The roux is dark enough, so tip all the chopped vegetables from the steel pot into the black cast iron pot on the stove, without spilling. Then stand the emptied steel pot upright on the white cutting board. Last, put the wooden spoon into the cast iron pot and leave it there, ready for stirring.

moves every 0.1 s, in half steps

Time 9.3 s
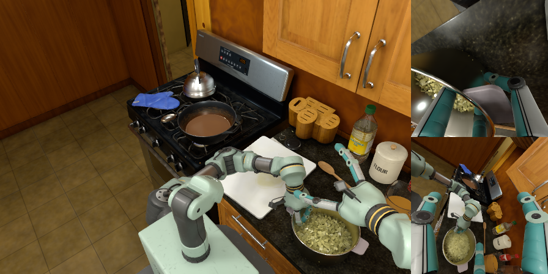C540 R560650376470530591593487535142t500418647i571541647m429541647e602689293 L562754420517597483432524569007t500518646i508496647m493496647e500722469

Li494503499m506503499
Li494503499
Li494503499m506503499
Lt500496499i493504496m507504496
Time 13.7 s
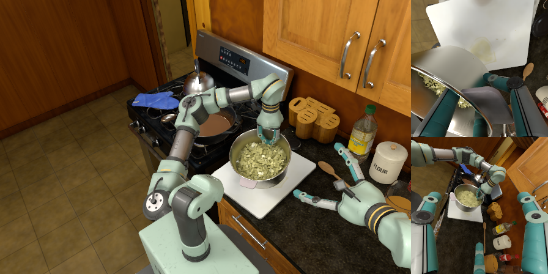C540 R560650376470530591593487535142t500418647i571541647m429541647e602689292 L541707478500600496551503586001t500516646i505502647m496502647e473667481

L477478538498534502500
L483482526496524503500
L488484513496514503500
hold
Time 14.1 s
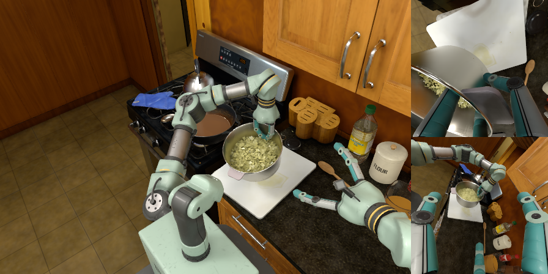C540 R559650376470530591593487535142t500418647i571541647m429541647e602689292 L539706483500600497562502579001t500516646i505502647m496502647e470665481

hold
L497490496495500505500
L497490496495500507500
hold
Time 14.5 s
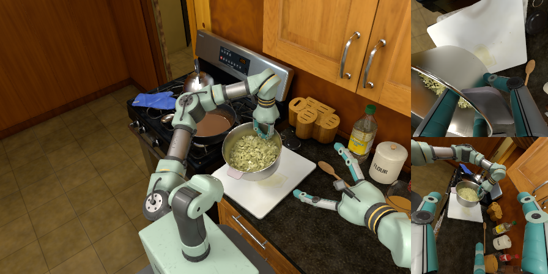C540 R559650376470530591593487535142t500418647i571541647m429541647e602689292 L539706483499600498562502578001t500516646i505502647m496502647e470665480

hold
hold
hold
hold
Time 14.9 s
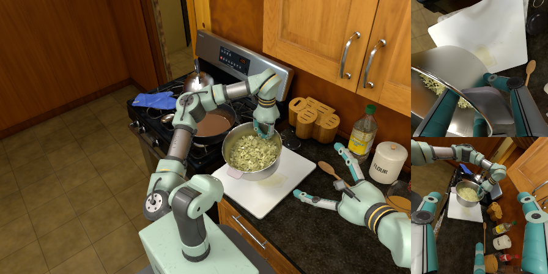C540 R560650376470530591593487535142t500418647i571541647m429541647e602689292 L539706483499600498562503578001t500516646i505502647m496502647e471664480

hold
hold
hold
hold
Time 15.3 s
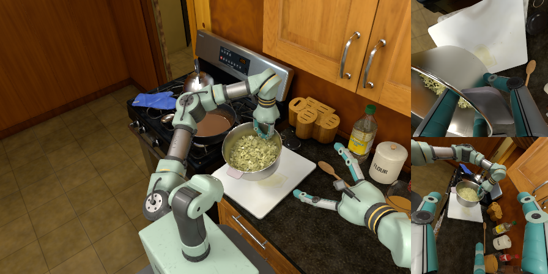C540 R559650376470530591593487535142t500418647i571541647m429541647e602689292 L539706483499600498562503578001t500516646i505502647m496502647e471664480

hold
hold
hold
hold
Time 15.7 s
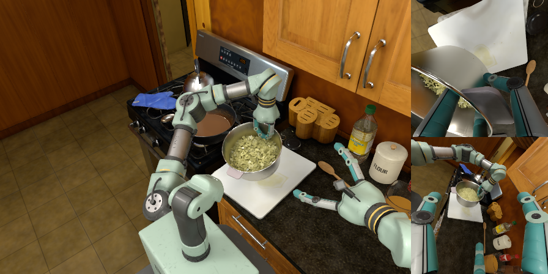C540 R559650376470530591593487535142t500418647i571541647m429541647e602689292 L539706483499600498562503578001t500516646i505502647m496502647e471664480

hold
hold
hold
hold
